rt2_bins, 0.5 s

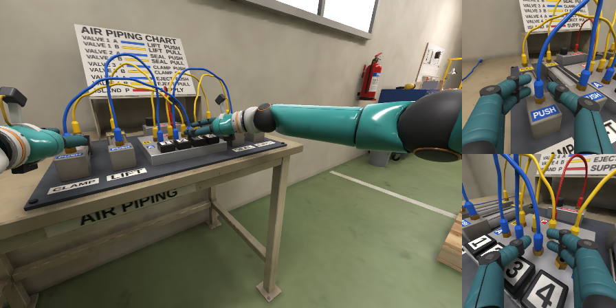R 745 -168 73, 72 66 -22, 68 -73 6, 24, tips 0 -21 145, 12 20 146, -12 20 147. L 682 121 96, 98 -14 -15, -16 -98 -10, 24, tips 0 21 145, 12 -20 146, -12 -20 146. Base. Head -25 20. Camera 186 -39 198, 85 -40 -34, -42 -91 0

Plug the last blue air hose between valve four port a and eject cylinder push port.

0 104 106 148 128 128 128 207 128 128 128 128 128 128 128 128 128 96 133 146 128 128 128 205 128 128 128 128 128 128 128 128 128 128 128 128 128 128
